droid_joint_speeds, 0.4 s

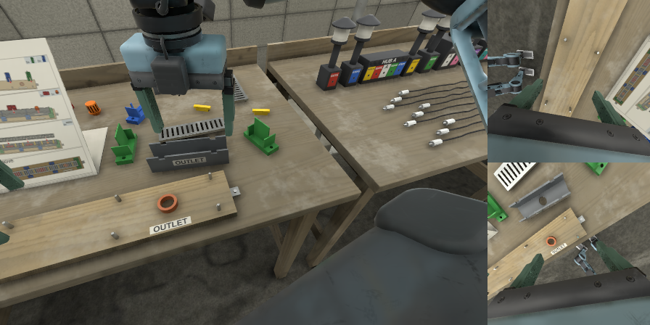R joints 154 28 -103 100 -62 88 -78, 474 -105 213, 0 0 -100, -55 -83 0, 101. L joints 136 38 -96 96 102 -92 142, 535 194 129, 0 1 -100, 100 -10 0, 95. Torso joints 345. Base. Head -30 48. Camera 203 -39 424, 58 -33 -74, -50 -87 0

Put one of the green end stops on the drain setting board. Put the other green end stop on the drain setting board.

[-0.11, 0.19, -0.22, 0.33, -0.22, -0.28, 0.80, 0.12, 0.00, 0.00, 0.00, 0.00, 0.00, 0.00, 0.00, 0.14, 0.000, 0.000, 0.000, 0.000, 0.00, 0.00]
